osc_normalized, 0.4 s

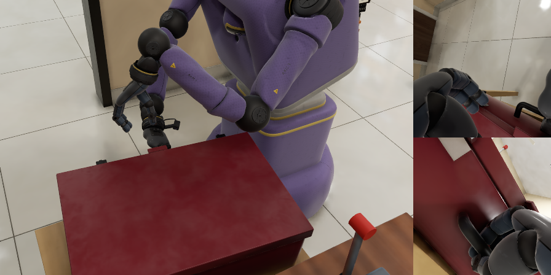R 593 252 50, 32 55 -77, 8 80 60, 0, tips 17 37 103, 26 45 104, 7 45 104. L 639 242 226, -12 41 -90, -84 44 31, 50, tips 16 -8 106, 26 -73 106, 7 -73 106. Camera 879 1000 875, -37 -65 -66, -89 46 5

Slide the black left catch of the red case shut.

[-0.001, 0.001, 0.000, 0.000, 0.000, 0.000, 1.00, 0.000, 0.000, 0.000, 0.000, 0.000, 0.000, 0.000, 0.000, 0.000, -0.509, 0.023, 0.039, 0.191, 0.218, -0.342, -0.21, 0.000, 0.000, 0.000, 0.000, 0.000, 0.000, 0.000, 0.000, 0.000]
